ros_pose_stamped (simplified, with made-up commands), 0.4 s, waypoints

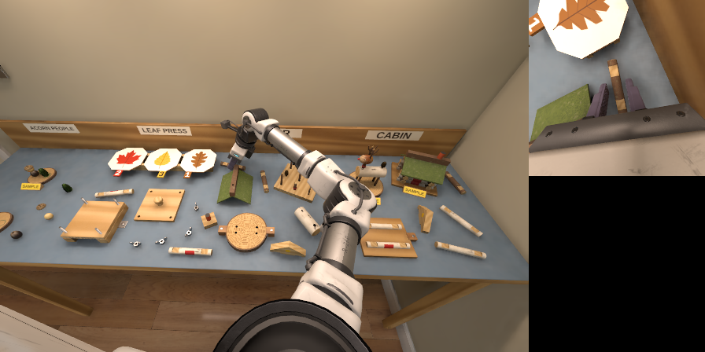R 795 315 25, -1 43 -90, 100 2 0, 31. Base. Camera 246 23 600, 66 20 -73, 29 -96 0
pose: {position: {x: 0.7950, y: 0.3151, z: 0.0254}, orientation: {x: -0.685, y: -0.695, z: -0.153, w: 0.157}}
gripper: {position: 0.0310}
base: {forward: 0.0000, left: 0.0000, turn_left: 0.000}

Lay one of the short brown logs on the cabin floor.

pose: {position: {x: 0.7950, y: 0.3149, z: 0.0166}, orientation: {x: -0.685, y: -0.694, z: -0.153, w: 0.157}}
base: {forward: -0.0001, left: -0.0002, turn_left: 0.000}
